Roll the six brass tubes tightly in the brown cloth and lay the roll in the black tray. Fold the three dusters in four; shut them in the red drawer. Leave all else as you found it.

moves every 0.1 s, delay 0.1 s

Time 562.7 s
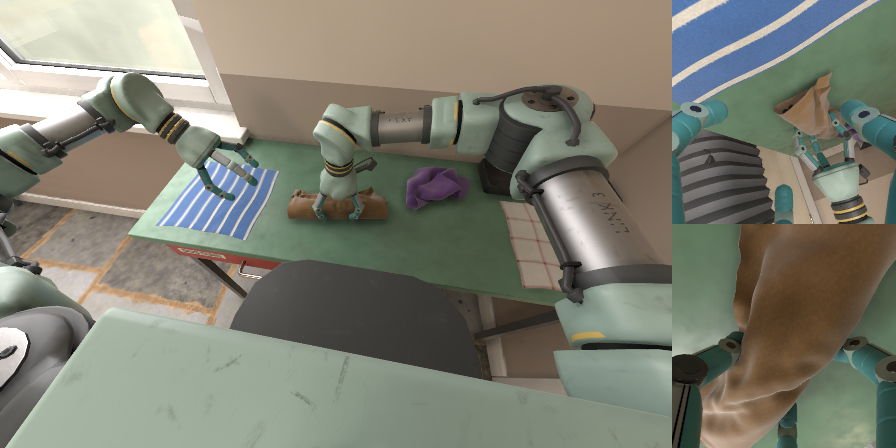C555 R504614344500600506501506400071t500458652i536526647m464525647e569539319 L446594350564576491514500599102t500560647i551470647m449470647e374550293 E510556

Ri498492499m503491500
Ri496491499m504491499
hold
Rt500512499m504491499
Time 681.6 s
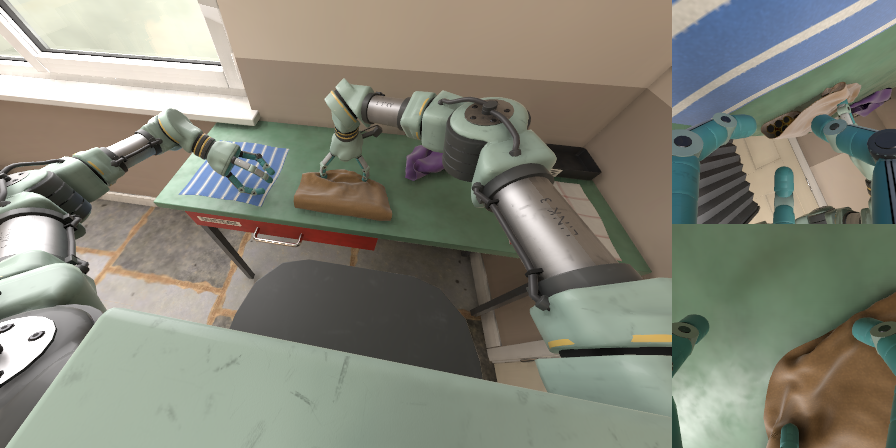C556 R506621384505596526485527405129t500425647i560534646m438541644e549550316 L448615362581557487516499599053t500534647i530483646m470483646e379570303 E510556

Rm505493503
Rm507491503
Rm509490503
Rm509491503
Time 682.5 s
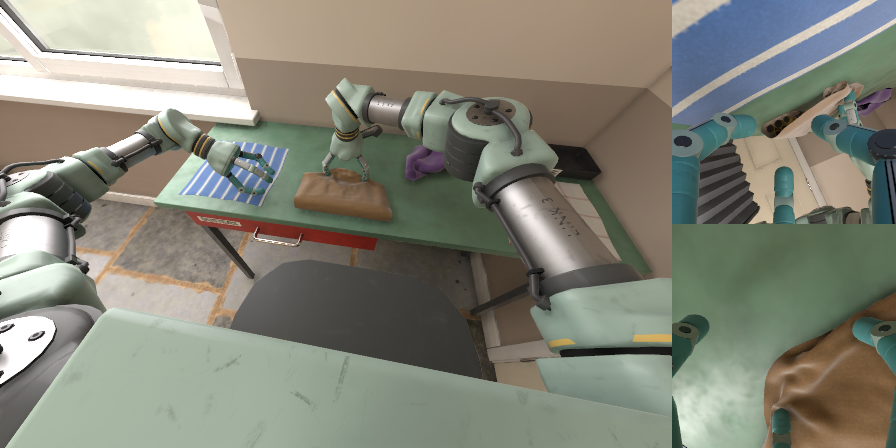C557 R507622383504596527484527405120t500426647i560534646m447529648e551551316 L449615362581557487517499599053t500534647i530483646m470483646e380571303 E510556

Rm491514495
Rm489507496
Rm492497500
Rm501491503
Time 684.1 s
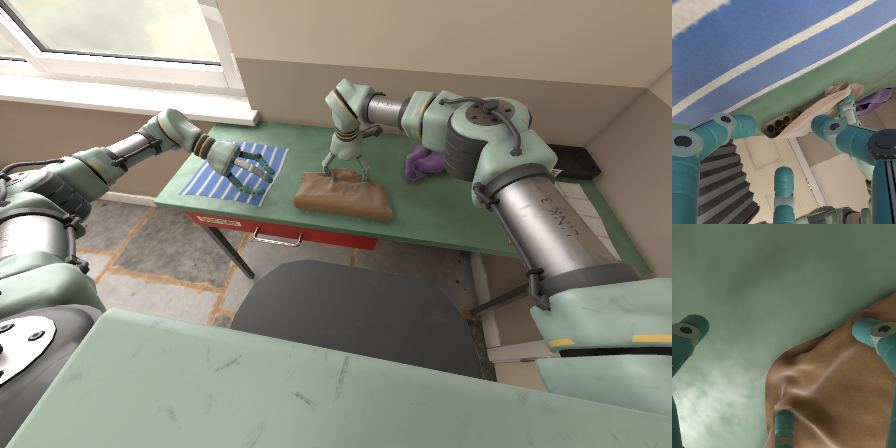C557 R507622383504596527484527405122t500426647i560534646m445533647e551551315 L449615362581558487517499599053t500534647i530483646m470483646e380571303 E510556

Rm493503498
Rm504494502
Rm509491504
Rm510492503
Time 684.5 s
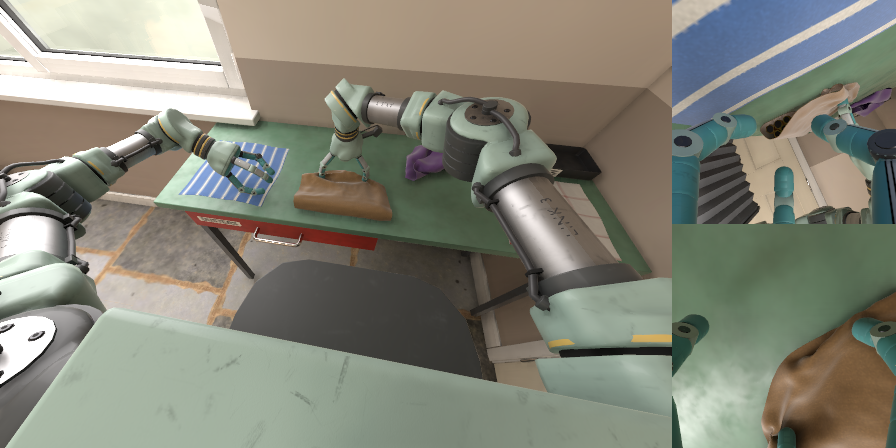C556 R506621384505596526485527405133t500425647i560534646m432542643e549550316 L448615362581557487516499599053t500534647i530483646m470483646e379570303 E510556

Rm508494502
Rm511492502
Rm512492502
Rm512493502
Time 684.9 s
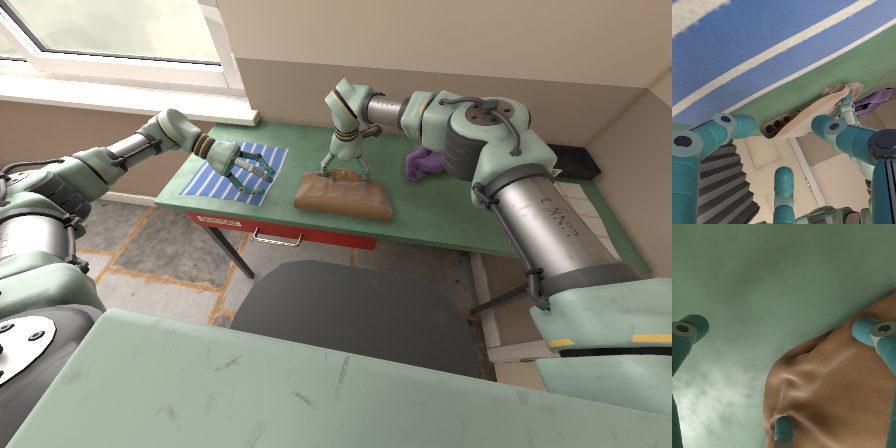C557 R507622383505596527484527405125t500425647i560534646m441533646e550551315 L449615362581557487517499599053t500534647i530483646m470483646e380571303 E510556

Rm507497502
Rm500503501
Rm492508500
R501501499m486512497
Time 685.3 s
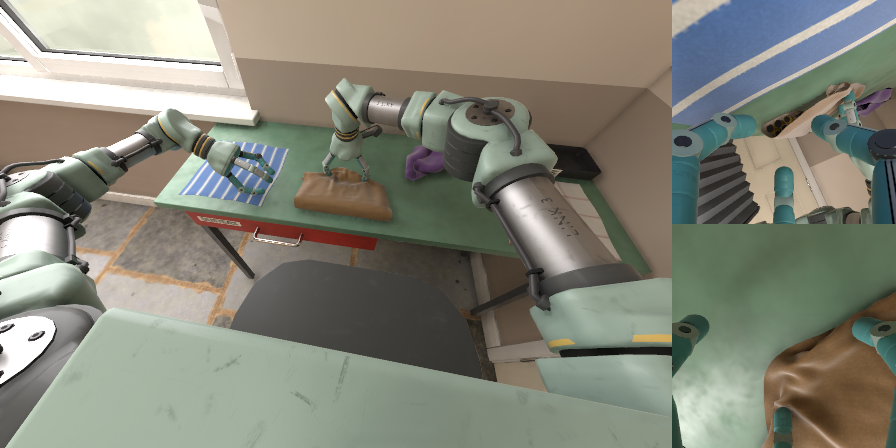C557 R507622383504596527484527405118t500426647i560534646m449528648e551551316 L449615362581557487517499599053t500534647i530483646m470483646e380571303 E510556

R501497499m483514495
R500492499499500500500m484514494
R500484498498500501500m491507496
R500477495497500501500m503496501
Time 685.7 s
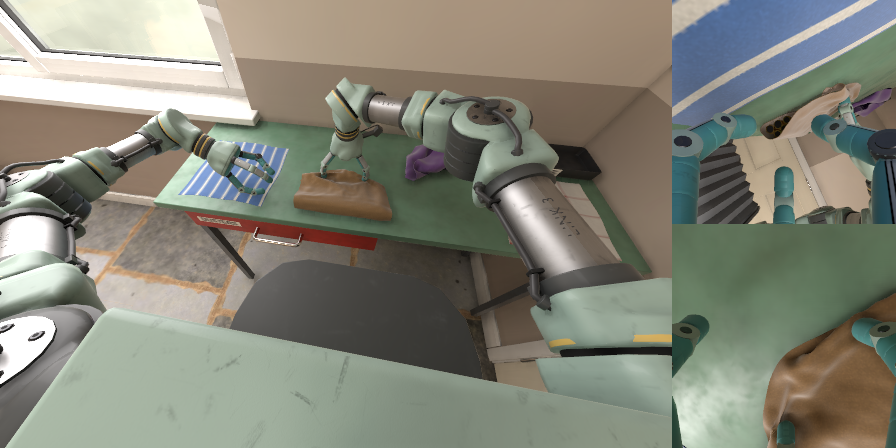C557 R507622383504596526484527405131t500426647i559534646m434541645e551551315 L449616362581557487517500599053t500534647i530483646m470483646e380571303 E510556

R499477487495500501500m509491503
R498480480494500501500m510491503
R497484475493500501500
R497487473493500502500
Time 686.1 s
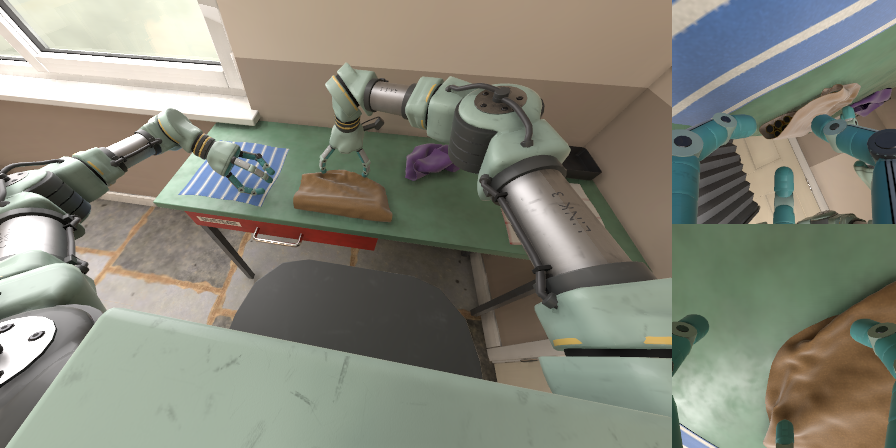C557 R506615381503597522484522404126t500425647i559534647m439536646e551546315 L449615362581557487517499599053t500534647i530483646m470483646e379571303 E510556

R497489475494500501500
R498492479495500501500
R499495486
hold
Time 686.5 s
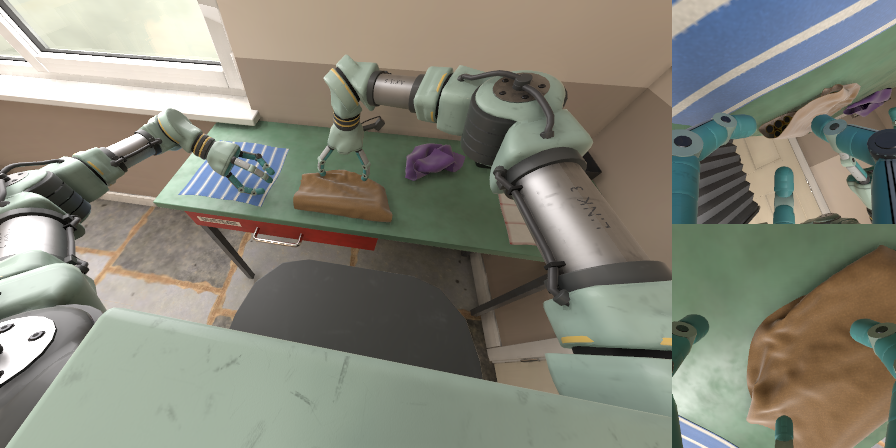C557 R505612373502599516484516403124t500425647i559534647m441534646e554543315 L449615362581557487517500599053t500534647i530483646m470483646e379571303 E510556

hold
R501498498
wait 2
Rt500508500i484491501m517490501
Ri481489501m519489501
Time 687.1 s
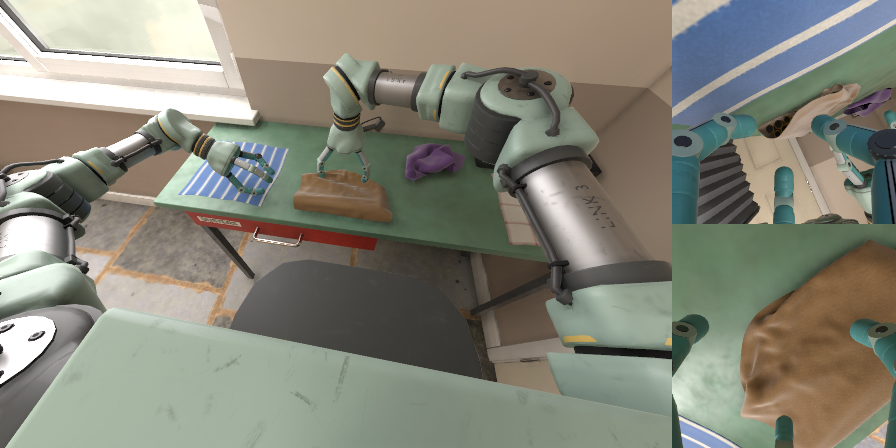C557 R505612371502599514484514402124t500425647i559534647m441534646e555542315 L449616362581557487517500599053t500534647i530483646m470483646e379571303 E510556

Rt500508501i481489501m519489501
Rt500507500i488493499m512493500
hold
Rm503498499
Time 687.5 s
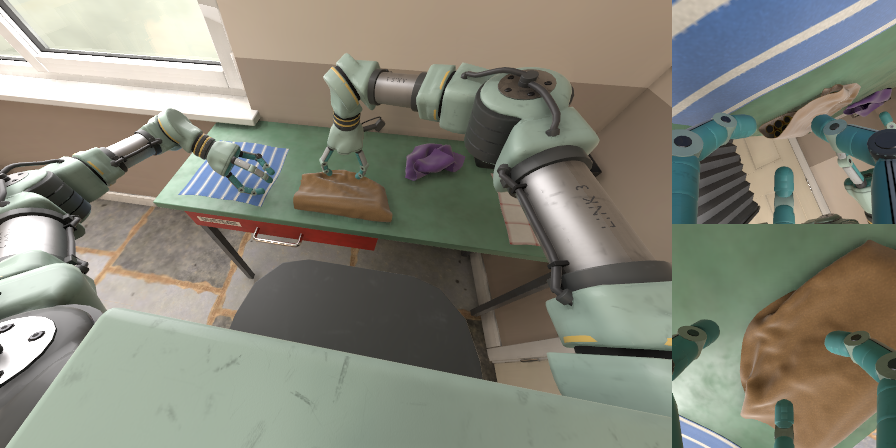C557 R505612371502599514484514402087t500435647i539522648m461523647e555542315 L449616362581557487517500599053t500534647i530483646m470483646e379571303 E510556

hold
hold
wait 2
R500499493499500500500
R499499487
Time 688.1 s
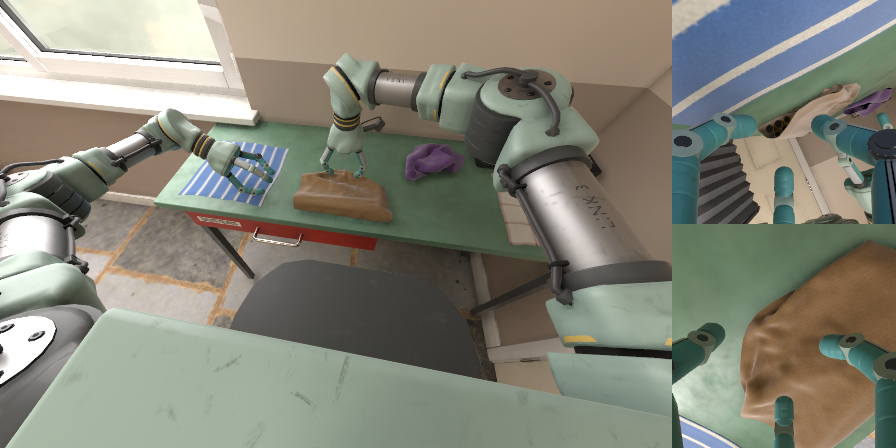C557 R505612371502599514484514402080t500438647i536521647m464521646e555542315 L449616362581557487517500599053t500534647i530483646m470483646e379571303 E510556

R498499479497500501500
R497499472497500501500
R497499468496500501500
R496499465496500501500
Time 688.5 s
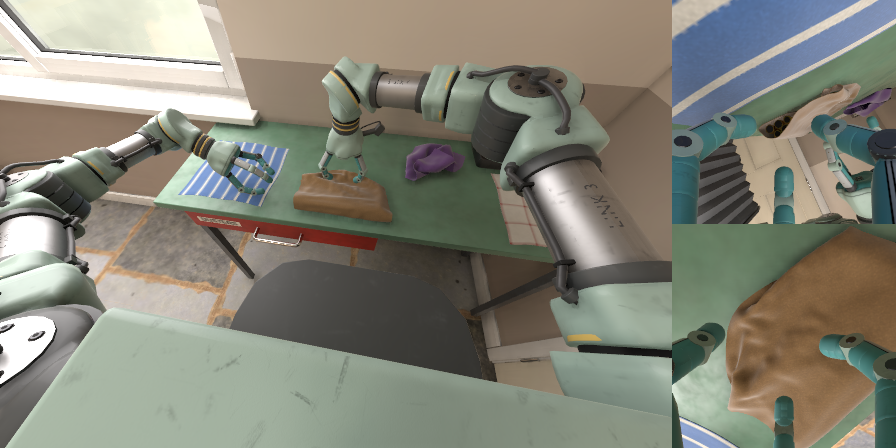C557 R504612365501599511484511402080t500438647i536521647m464521646e557541315 L449616362581557487517500599053t500534647i530483646m470483646e379571303 E510556

R496499465495500501500
R496500465495500501500
R496500465495500501500
R496500465495500501500
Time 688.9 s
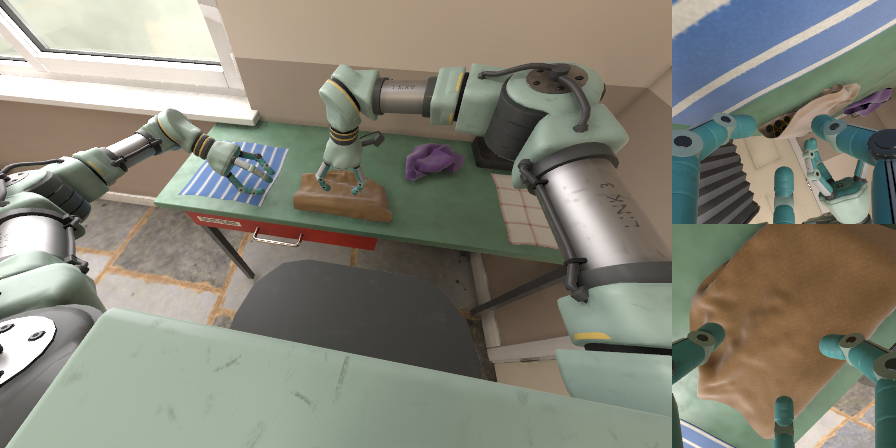C557 R502612355500600507484507402080t500438647i536521647m464521646e561540314 L449615362581557487517500599053t500534647i530483646m470483646e379571303 E510556

R496500466495500501500
R496502468
R497508473496500500500
R498513479496500500500
